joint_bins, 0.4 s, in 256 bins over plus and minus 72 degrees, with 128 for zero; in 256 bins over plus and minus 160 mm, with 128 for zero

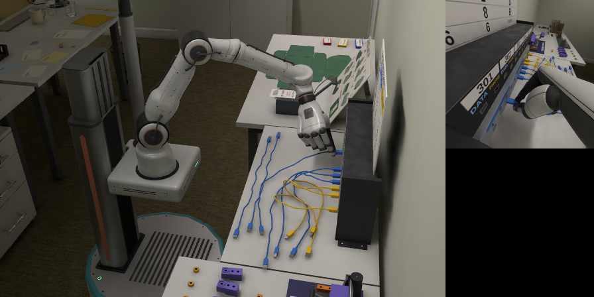R joints -24 25 93 -73 76 126, 722 95 93, 48 0 -88, 0 -100 0, 0, tips 20 57 177, 23 79 179, 9 64 89, -14 60 80, -31 59 72. Torso joints 356. Base. Camera 744 -1514 1144, -22 81 -55, 97 24 -3

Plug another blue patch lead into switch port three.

128 128 128 128 128 128 10 126 105 133 125 150 133 127 127 135 128 125 138 128 126 134 128 128 128 128
